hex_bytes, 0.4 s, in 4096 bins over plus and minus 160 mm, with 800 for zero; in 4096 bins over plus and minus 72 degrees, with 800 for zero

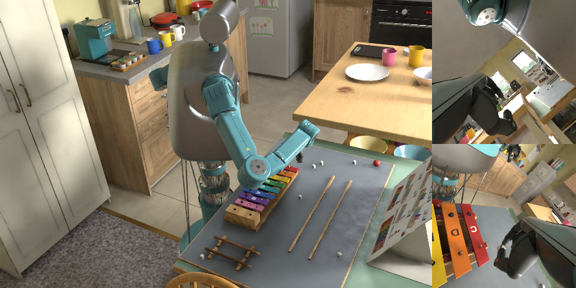R 239 1015 1403, 2 100 0, 0 0 100, 2, tips 18 34 106, 19 58 108, 6 44 65. L 17 917 1909, 61 64 -46, -51 77 39, 19, tips 16 -23 106, 17 -71 108, 7 -44 74. Base. Camera 1098, -5 54 84, 100 9 0

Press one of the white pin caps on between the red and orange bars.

98F7AA7BE7FC8056CCFFF8008008008008008008007F2811800800800800800800CBB800800800800800800800800800800800800
